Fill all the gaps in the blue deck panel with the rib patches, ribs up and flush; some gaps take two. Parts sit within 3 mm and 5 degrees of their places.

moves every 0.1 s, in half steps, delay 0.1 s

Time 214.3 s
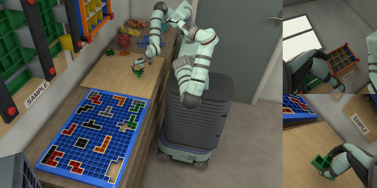C541 R500717565500600500404500527045t512510605i518567606m504568606e536628618 L543618516449558564559577477081t513510603i518411604m503410605e563672445

hold
B500501500
B499506500
B498512500
B498519500
B497525500
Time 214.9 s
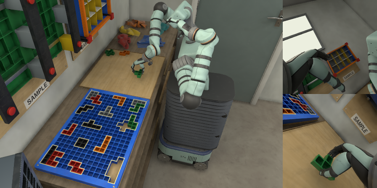C541 R499717563500600500404500527045t512510605i518567606m504568606e536629615 L543618515449558564559577477081t513510603i518411604m503410605e563672442

B496531500
B496536500
B495542500
B494547500
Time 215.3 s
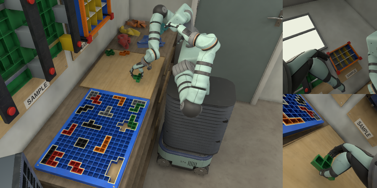C541 R497717547500600500404500527045t512510605i518567606m504568606e533629597 L541618498449558564559577477081t513510603i518411604m503410605e560672424

B494551499
B493555499
B492560500
B492563500
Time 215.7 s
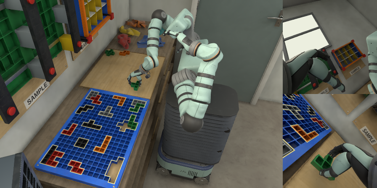C541 R494717527500600500404500527045t512510605i518567606m504568606e531629579 L538618478449558564559577477081t513510603i518411604m503410605e557672407

B492565500
Rt503518497m499494499 B492568500
B492570500
B491571500
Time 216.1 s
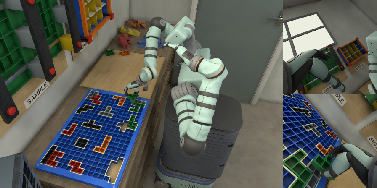C541 R490717498500600500404500527045t513510605i518567606m503568606e527629550 L534618449449558564559577477081t513510603i518411604m503410605e553672378

B491571500
B491571499
Rt500517497i500488498 B491570499
B491569500
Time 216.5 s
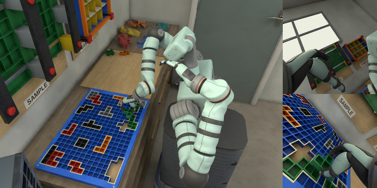C541 R486717467500600500404500527045t514510605i518568606m503568606e522628519 L530618417449558564559577477081t513510603i518411604m503410605e549672346

B492567500
B492565500
B492562500
B493559500
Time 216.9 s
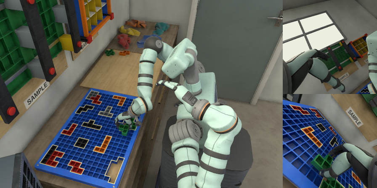C541 R482718437500600500404500527045t513510604i518567605m503568606e518628489 L525618388449558564559577477081t513510603i518411604m503410605e544672316

B494555500
B494551500
Rt500518497m501495499 B494546500
B495541499
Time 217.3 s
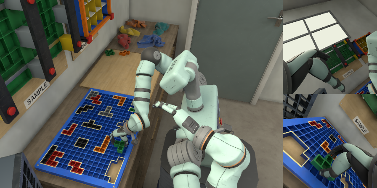C541 R478718409500600500404500527045t513510604i518567605m503568606e514628460 L521619360449558564559577477081t513510603i518411604m503410605e540672286

B496535499
B496530500
B497524500
B498517500
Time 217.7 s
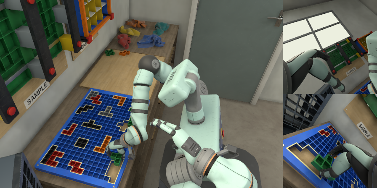C541 R476718396500600500404500527045t512510604i518567605m504568606e513628449 L519619347449558564559577477081t513510603i518411604m503410605e538672275

B499511500
B499505500
hold
hold
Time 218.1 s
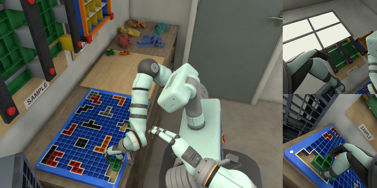C541 R475718391500600500404500527045t512510604i518567605m504568606e512628443 L519619341449558564559577477081t513510603i518411604m503410605e537672270

hold
hold
hold
hold
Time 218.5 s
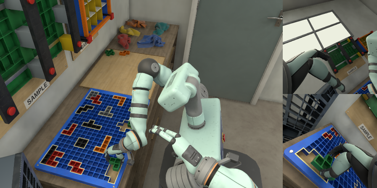C541 R475717391500600500404500527045t512510604i518567605m504568606e512629443 L519618342449558564559577477081t513510603i518411604m503410605e538672270

hold
hold
hold
R502510510
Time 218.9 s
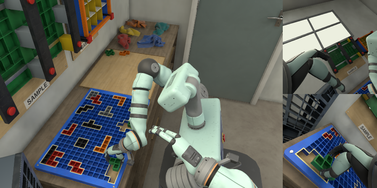C541 R475717391500600500404500527045t512510604i518567605m504568606e512628443 L519618342449558564559577477081t513510603i518411604m503410605e538672270

R502524519498502501500
R500520515
R501510506
R503508501
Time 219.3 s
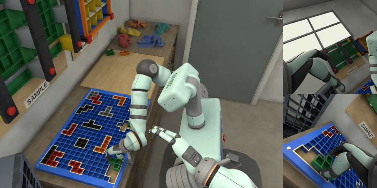C541 R475721393500600499404500528045t512510604i518567605m504568606e510630444 L519618342449558564559577477081t513510603i518411604m503410605e538672270

R503508501
R503510501
R503512501t501513499i500492499m500496499
R503508501t500504500i500497500m500499500
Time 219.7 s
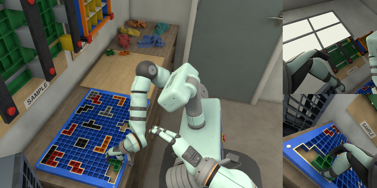C541 R475724393500600499404500528045t512510604i518567605m504568606e510632443 L519618341449558564559577477081t513510603i518411604m503410605e538672270

Rt500499500i500501500m500501500
Rt500499500
Rt500499500i500502500m500502500
Rt500498500i500502500m500503500
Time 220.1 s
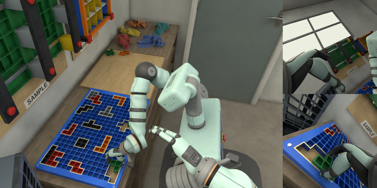C541 R475725393500600499404500528049t512508604i518569605m503569606e509632442 L519618342449558564559577477081t513510603i518411604m503410605e538672270

Rt500495500i500506500m500506500
Rt500494500i500507500m500506500
Rt500496500
hold
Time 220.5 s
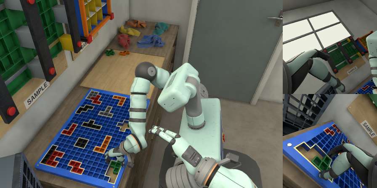C541 R475725393500600499404500528058t512503604i518574606m503575606e509632442 L519618342449558564559577477081t513510603i518411604m503410605e538672270

hold
R503488501
R501478506t501497500i499503500m500503500
R494470525t501492500i499508500m500509500
